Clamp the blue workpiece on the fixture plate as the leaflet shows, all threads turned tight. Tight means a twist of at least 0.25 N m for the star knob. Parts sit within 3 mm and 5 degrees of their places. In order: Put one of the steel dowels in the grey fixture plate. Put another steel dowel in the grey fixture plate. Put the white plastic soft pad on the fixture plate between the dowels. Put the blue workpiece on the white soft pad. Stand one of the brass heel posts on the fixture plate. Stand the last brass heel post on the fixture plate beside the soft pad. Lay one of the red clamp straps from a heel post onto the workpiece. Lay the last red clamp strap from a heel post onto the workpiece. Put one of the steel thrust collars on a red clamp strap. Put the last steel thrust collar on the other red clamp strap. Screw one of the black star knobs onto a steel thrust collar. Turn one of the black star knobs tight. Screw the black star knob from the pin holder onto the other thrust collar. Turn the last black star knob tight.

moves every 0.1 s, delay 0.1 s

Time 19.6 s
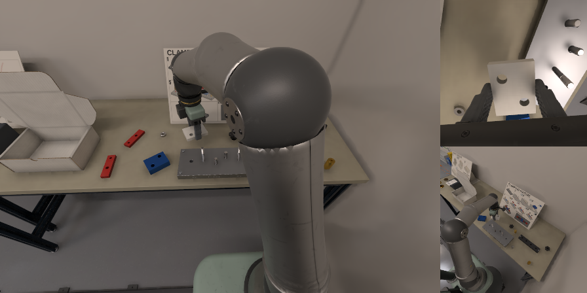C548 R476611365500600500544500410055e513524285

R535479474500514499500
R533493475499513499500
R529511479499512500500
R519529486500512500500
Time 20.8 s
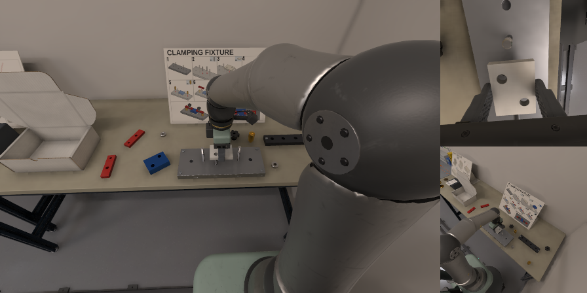C548 R499618348500600500504500400055e526519272

R500507501
R500509500
R500511500
R500515500
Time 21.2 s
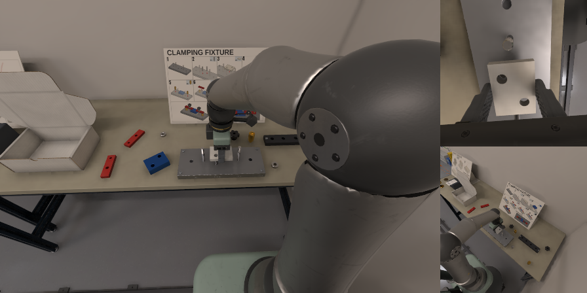C548 R499621348500600500504500400055e525519273

R500517500
R500514500
R500510500
R500505499
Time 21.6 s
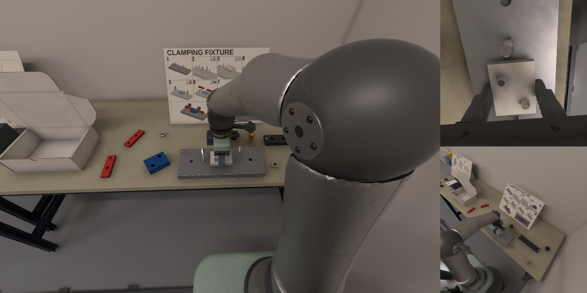C548 R499627348500600500504500400055e523520276

R500501500
hold
hold
R500501500500500500513
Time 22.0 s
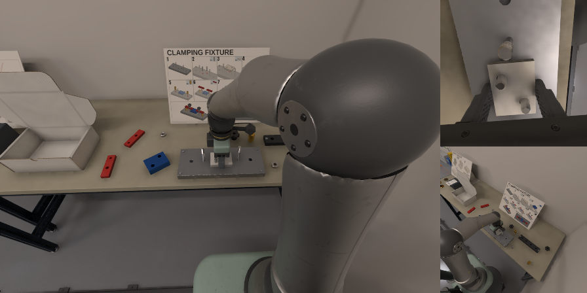C548 R499629348500600500504500400055e522520276

hold
hold
hold
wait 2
R500493500
